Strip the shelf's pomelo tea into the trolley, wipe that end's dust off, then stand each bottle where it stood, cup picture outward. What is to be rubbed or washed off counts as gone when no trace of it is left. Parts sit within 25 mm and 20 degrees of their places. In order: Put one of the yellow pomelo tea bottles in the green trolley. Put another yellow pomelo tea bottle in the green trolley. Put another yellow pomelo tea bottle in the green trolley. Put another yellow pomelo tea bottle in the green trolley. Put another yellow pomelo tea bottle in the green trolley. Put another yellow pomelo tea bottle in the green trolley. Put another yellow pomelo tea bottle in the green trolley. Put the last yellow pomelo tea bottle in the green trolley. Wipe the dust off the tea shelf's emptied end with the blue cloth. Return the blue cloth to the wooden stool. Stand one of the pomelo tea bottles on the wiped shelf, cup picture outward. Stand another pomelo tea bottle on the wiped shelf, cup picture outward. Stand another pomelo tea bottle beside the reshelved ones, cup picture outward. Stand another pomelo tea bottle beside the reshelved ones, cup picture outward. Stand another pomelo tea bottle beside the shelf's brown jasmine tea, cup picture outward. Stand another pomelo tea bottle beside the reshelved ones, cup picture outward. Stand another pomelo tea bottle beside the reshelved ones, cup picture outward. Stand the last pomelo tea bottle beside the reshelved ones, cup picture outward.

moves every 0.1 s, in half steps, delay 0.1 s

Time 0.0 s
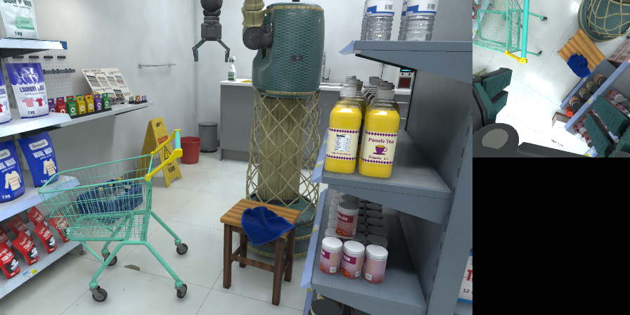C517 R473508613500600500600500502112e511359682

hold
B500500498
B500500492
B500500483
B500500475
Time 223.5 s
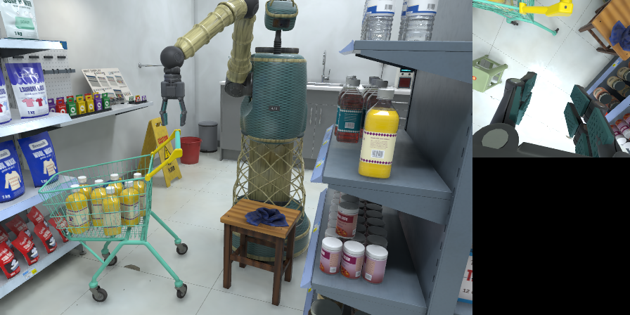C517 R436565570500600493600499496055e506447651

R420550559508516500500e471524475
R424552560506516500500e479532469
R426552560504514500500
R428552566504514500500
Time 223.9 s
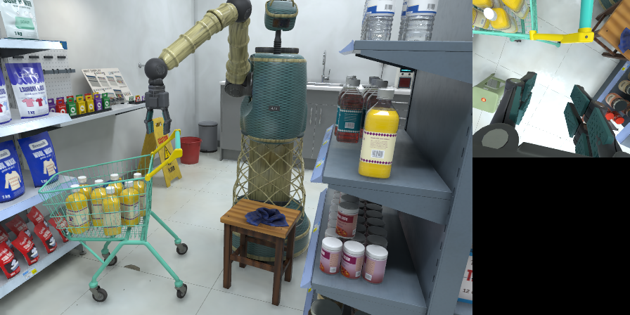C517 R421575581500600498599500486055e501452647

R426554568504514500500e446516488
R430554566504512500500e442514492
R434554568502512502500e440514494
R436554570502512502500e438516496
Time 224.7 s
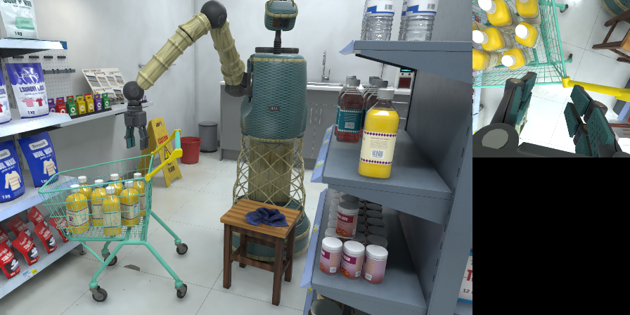C517 R389601613501600501594499467055e470460645

R440556572500510502500e426520512
R442558572500510502500e424524513
R446564570500510502500e422528513
R450572564500508500500e420536513
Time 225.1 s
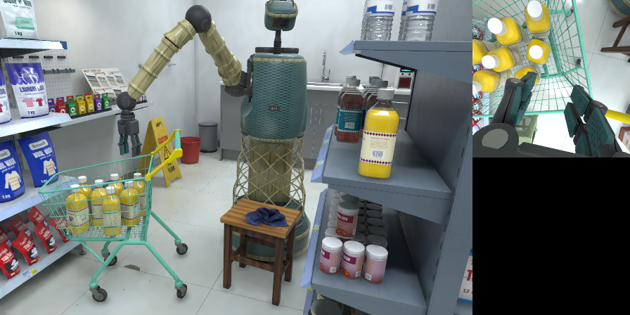C517 R377612627500600500592500461055e457464647

R458582553500506500500e422546509
R469592541500504502500e428554506
R481588525500504502500e440556500
R490576514
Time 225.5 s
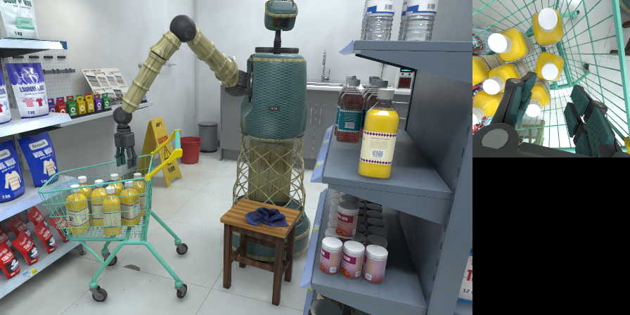C517 R369631638501600501590500457055e439474649

R498554506
R500534502
R502514498
hold
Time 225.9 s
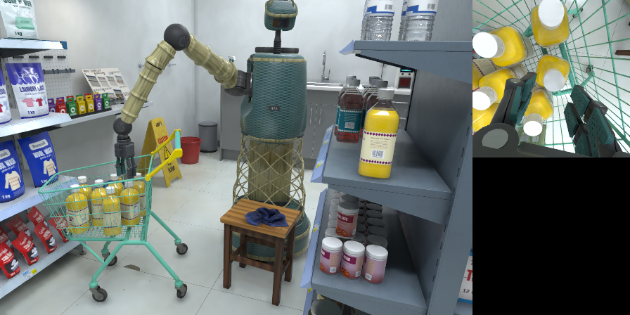C517 R368643639500600501590500456055e432483647

hold
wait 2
R500496500
hold
hold
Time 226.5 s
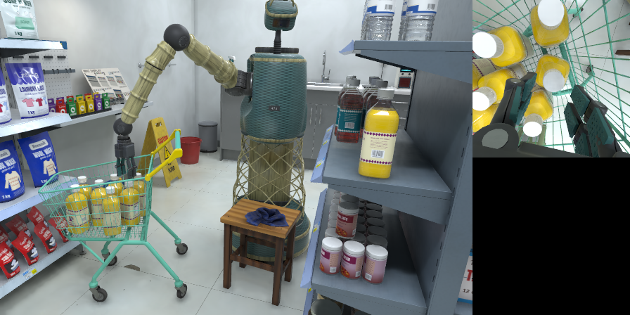C517 R368642639500600500590500456055e433483648

hold
R502508498500498500500
R502520496498496500500
R500536494500494500500e478524503
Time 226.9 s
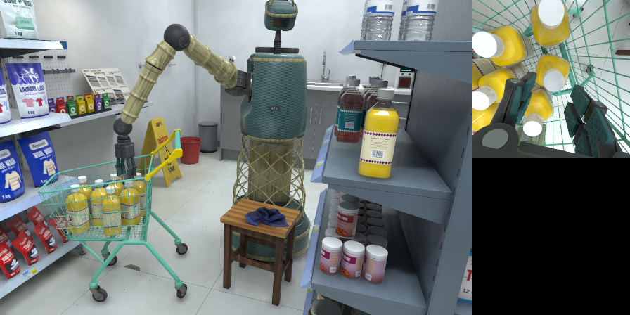C517 R368643639500600500590500457055e432484647

R500548494500492500500e476534499
R502554496e478538497
R502550498e478538497
R502538500e482528499
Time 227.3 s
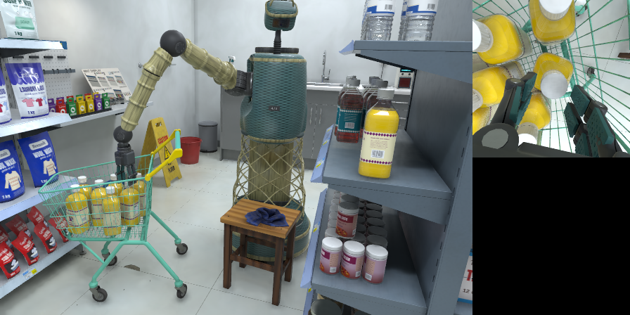C517 R368653638500600500592500461055e428491647

R502524500
R502510500
hold
hold
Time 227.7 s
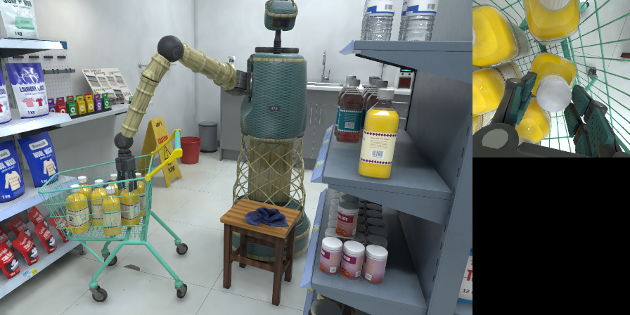C517 R368659637500600500592500461055e425495647

R500498502500500500460
R500500500500500500460
R500500500500500502460
R502500500500500500490
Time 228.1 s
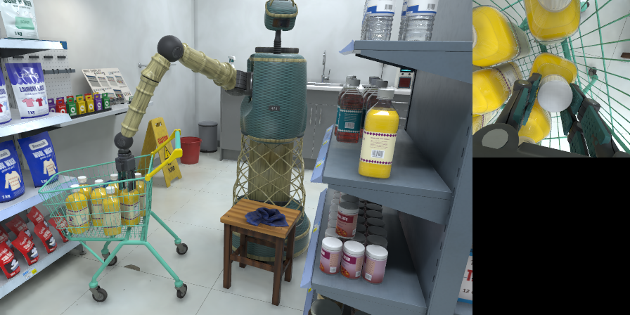C517 R368659638500600500592500461040e425495647

R500500500500500500490
R502500500500500500490
hold
hold
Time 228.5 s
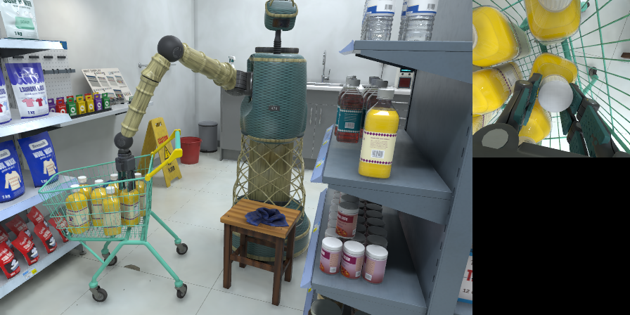C517 R368659638500600500592500461040e425496647

R500496500
R500490500
R502476500
R502456500
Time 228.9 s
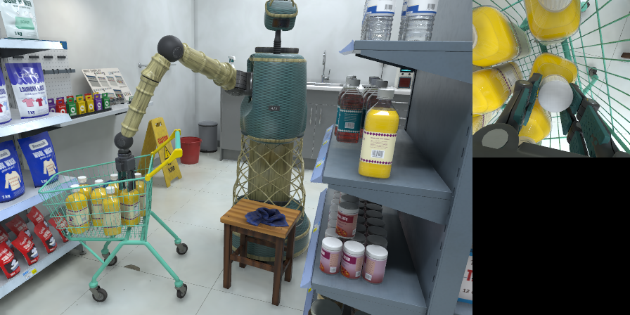C517 R368659638500600500592500461040e425495647

R502436500e522456505
R502416498e530446507
R502404500e538438507
R500394500e546434506
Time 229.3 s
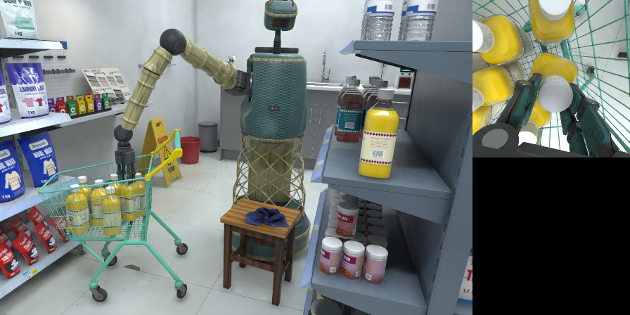C517 R368645637500600500592499461040e431483649

R502390500e552434506
R502384500e556434508
R502384500e558436510
R500382500e558440512
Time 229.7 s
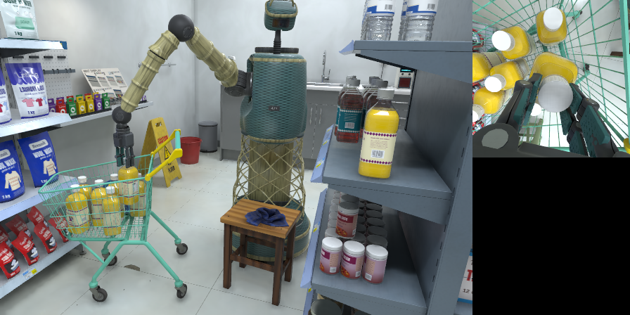C517 R368623638500600499592499461040e442467652

R500384500e558444512
R502384500e558446514
R502384500e558448516
R502382500e560454512
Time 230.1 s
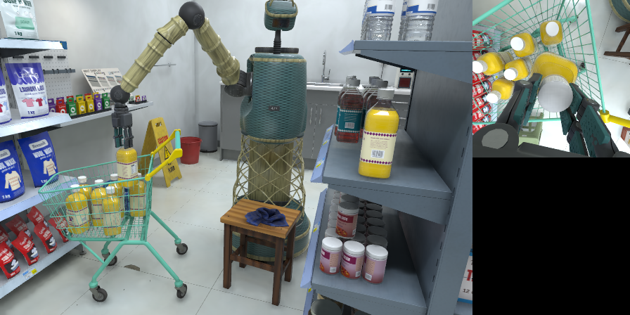C517 R368602638501600499592499461040e450458655

R508384494500496502500e574468494
R521388485498494504500
R537398471496490506500
R551408460490484506500e567450530
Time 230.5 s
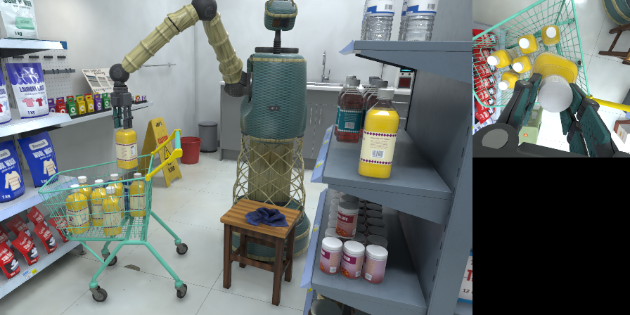C517 R370579636500600498593499462040e465449657

R564420452488480504500e559448542
R572430446486480504500e557450544
R576436442484478503500e555454546
R576436442484478503500e550456548
